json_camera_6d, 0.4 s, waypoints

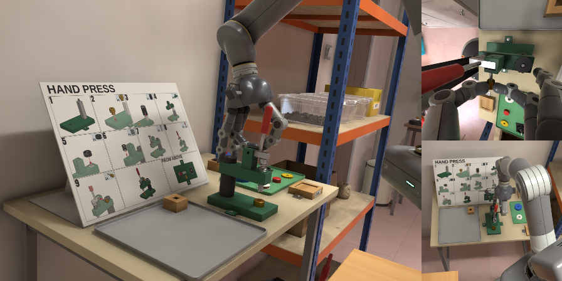R 118 21 923, 19 98 0, -80 15 58, 6, tips 0 -18 158, 30 95 176, 0 12 161, -30 94 177. Camera 343, 9 -97 -21
{"arm": {"position": [0.118, 0.021, 0.923], "rotation": [-0.575, 0.106, -0.811, -0.797, 0.153, 0.585], "gripper": 0.006, "thumb": [0.000, -0.018, 0.158], "index": [0.030, 0.095, 0.176], "middle": [0.000, 0.012, 0.161], "ring": [-0.030, 0.094, 0.177]}}

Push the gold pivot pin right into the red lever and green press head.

{"arm": {"position": [0.111, 0.021, 0.914], "rotation": [-0.575, 0.105, -0.811, -0.796, 0.153, 0.585], "gripper": 0.000, "thumb": [0.000, -0.011, 0.155], "index": [0.030, 0.095, 0.177], "middle": [0.000, -0.001, 0.154], "ring": [-0.030, 0.094, 0.177]}}
